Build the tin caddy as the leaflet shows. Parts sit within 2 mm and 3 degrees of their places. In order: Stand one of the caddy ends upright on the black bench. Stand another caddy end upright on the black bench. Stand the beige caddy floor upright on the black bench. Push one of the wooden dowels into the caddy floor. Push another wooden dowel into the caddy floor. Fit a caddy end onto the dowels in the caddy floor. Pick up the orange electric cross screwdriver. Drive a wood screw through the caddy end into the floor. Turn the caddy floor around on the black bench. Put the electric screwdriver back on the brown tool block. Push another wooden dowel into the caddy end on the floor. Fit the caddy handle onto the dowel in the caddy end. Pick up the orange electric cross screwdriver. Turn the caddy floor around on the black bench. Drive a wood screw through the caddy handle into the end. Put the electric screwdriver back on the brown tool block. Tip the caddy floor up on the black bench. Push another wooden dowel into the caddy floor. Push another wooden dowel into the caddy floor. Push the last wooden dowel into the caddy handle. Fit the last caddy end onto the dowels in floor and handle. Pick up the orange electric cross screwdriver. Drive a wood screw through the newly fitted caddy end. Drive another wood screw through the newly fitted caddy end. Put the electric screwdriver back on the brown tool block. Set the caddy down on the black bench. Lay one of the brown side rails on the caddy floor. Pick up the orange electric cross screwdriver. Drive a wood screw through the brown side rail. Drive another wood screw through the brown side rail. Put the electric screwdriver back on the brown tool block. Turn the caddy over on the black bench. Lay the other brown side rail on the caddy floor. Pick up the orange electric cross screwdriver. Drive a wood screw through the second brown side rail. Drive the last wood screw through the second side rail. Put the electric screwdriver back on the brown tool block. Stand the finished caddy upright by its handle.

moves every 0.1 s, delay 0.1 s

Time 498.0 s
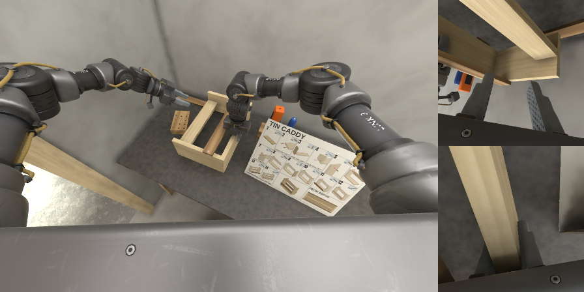C558 R521655361503600498590497457018e568559333 L464630393574565518475501597042e392558323

R527444515507498510500e556459496 Le500499500
R522452514511496516500e571473489 L501499498499500500508
R518459511514495522500 L508497491495501497500
R514464507516494525500 L517494482489501494500
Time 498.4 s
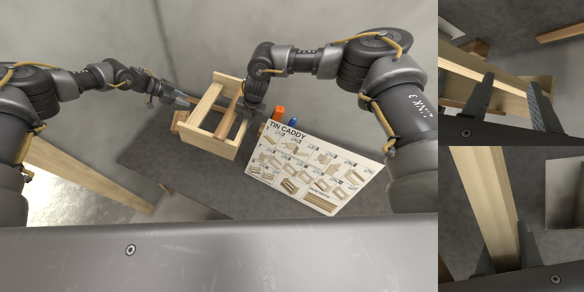C558 R531636366490599507592511462018e591546330 L465630393574565517475502597050e393558323

R509466501516494526500 L528490470480502489500
R504468495516494525500 L536488461473503485500
R498471487516493525500 L540487456469503483500
R493475480515493525500e556522459 L540486456468503482500
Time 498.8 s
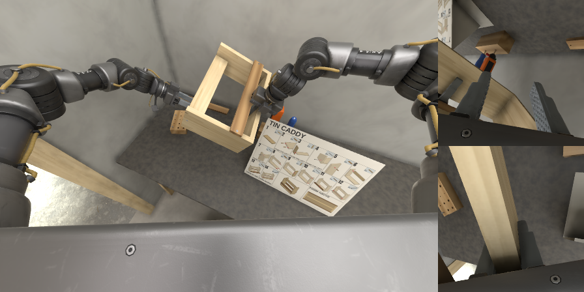C558 R534624366459588525585547477018e617550316 L476626381584555497481534592050e395563323

R488480474515493526500e546526460 L541484456468503481500
R484485472514493525500 L540484457469503482500
R482490470514493525500 L540484458469504482500
R480491470514493526500 L538484460469504482500
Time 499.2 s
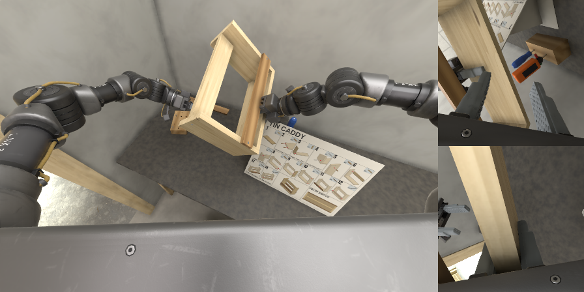C558 R529618356431563536567574500018e632562302 L492621363593527475497573568050e399577322

R481494471514493525500 L529487469475503486500
R481496470514493525500 L521490477482502490500
R482499473514493525500 L511494488491501494500
R485502476513493523500
